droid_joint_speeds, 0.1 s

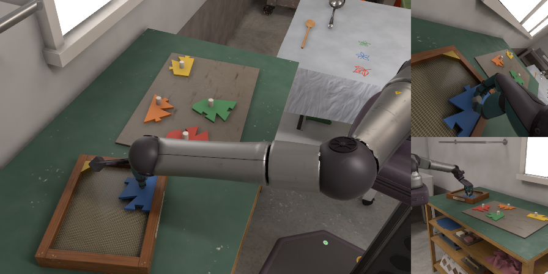R joints -78 90 -73 64 45 60 76, 554 362 885, 1 1 -100, 70 -72 0, 11, tips 16 33 124, 24 59 126, 7 59 125, -10 43 56, -22 41 51. Torso joints 771. Base. Camera 133 796 1610, 36 -63 -69, -84 -53 5

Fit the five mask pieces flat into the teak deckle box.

[0.00, 0.00, 0.00, 0.00, 0.00, 0.00, 0.00, 1.00, 0.000, 0.000, 0.000, 0.000, 0.000, 0.000, 0.000, 0.000, 0.000, 0.000, 0.000, 0.000, 0.000, 0.000, 0.000, 0.000, 0.000, 0.000, 0.00]
